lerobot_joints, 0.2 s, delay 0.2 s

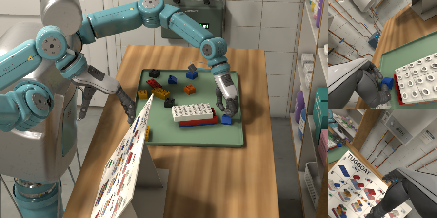R joints 52 124 5 113 123 -81 22, 370 -392 320, 0 0 -100, 100 0 0, 96, tips 15 -12 123, 21 106 124, 4 106 125. L joints 120 22 -116 70 121 -40 -18, 666 75 32, 0 0 -100, -59 81 0, 8, tips 18 -30 107, 18 -64 108, 6 -44 74. Torso joints 169. Base. Camera 620 -1457 1036, -9 84 -54, 100 10 -1
{"right_j1.pos": 51.7, "right_j2.pos": 123.9, "right_j3.pos": 5.1, "right_j4.pos": 113.3, "right_j5.pos": 123.0, "right_j6.pos": -80.7, "right_j7.pos": 22.2, "right_grip.pos": 100, "right_thumb_x.pos": 15.0, "right_thumb_y.pos": -12.0, "right_thumb_z.pos": 123.1, "right_index_x.pos": 21.2, "right_index_y.pos": 105.6, "right_index_z.pos": 124.3, "right_middle_x.pos": 4.0, "right_middle_y.pos": 106.3, "right_middle_z.pos": 125.3, "left_j1.pos": 119.5, "left_j2.pos": 22.1, "left_j3.pos": -116.2, "left_j4.pos": 69.6, "left_j5.pos": 121.5, "left_j6.pos": -40.3, "left_j7.pos": -18.4, "left_grip.pos": 9, "left_thumb_x.pos": 17.5, "left_thumb_y.pos": -30.2, "left_thumb_z.pos": 106.8, "left_index_x.pos": 17.8, "left_index_y.pos": -63.5, "left_index_z.pos": 107.5, "left_middle_x.pos": 6.4, "left_middle_y.pos": -43.6, "left_middle_z.pos": 74.3, "t1.pos": 169.0, "forward.pos": 0.0, "left.pos": 0.0, "turn_left.pos": 0.0}

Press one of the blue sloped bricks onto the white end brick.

{"right_j1.pos": 51.7, "right_j2.pos": 123.9, "right_j3.pos": 5.1, "right_j4.pos": 113.3, "right_j5.pos": 123.0, "right_j6.pos": -80.7, "right_j7.pos": 22.2, "right_grip.pos": 100, "right_thumb_x.pos": 15.0, "right_thumb_y.pos": -12.0, "right_thumb_z.pos": 123.1, "right_index_x.pos": 21.2, "right_index_y.pos": 105.6, "right_index_z.pos": 124.3, "right_middle_x.pos": 4.0, "right_middle_y.pos": 106.3, "right_middle_z.pos": 125.3, "left_j1.pos": 118.2, "left_j2.pos": 22.1, "left_j3.pos": -116.3, "left_j4.pos": 69.7, "left_j5.pos": 120.5, "left_j6.pos": -39.1, "left_j7.pos": -18.3, "left_grip.pos": 9, "left_thumb_x.pos": 17.4, "left_thumb_y.pos": -29.6, "left_thumb_z.pos": 107.6, "left_index_x.pos": 17.1, "left_index_y.pos": -63.9, "left_index_z.pos": 107.4, "left_middle_x.pos": 6.3, "left_middle_y.pos": -43.9, "left_middle_z.pos": 73.9, "t1.pos": 169.0, "forward.pos": 0.0, "left.pos": 0.2, "turn_left.pos": 0.0}
